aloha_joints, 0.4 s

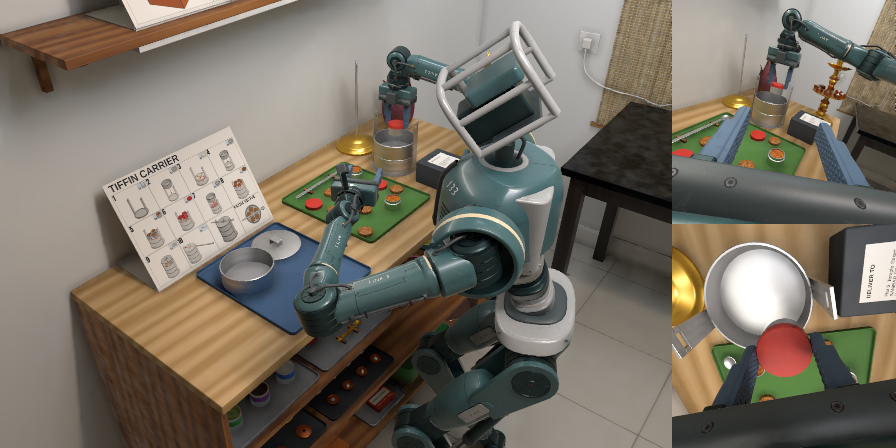R joints 109 85 -96 80 -90 103 102, 386 -580 181, 0 1 -100, -96 28 1, 53. L joints 74 30 -85 116 -53 5 -50, 369 -138 249, 3 -100 1, -100 -3 1, 68. Torso joints 326. Base. Camera -2 1194 1050, 26 -78 -57, -95 -30 -3
[1.287, 0.525, -1.481, 2.025, -0.926, 0.081, -0.879, 0.62, 1.895, 1.479, -1.677, 1.393, -1.572, 1.794, 1.773, 0.48, 0.326, 0.000, 0.000, 0.000]

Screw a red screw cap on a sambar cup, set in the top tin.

[1.284, 0.525, -1.477, 2.025, -0.948, 0.084, -0.858, 0.62, 1.948, 1.409, -1.842, 1.077, -1.563, 1.691, 1.477, 0.39, 0.326, 0.000, 0.000, 0.000]
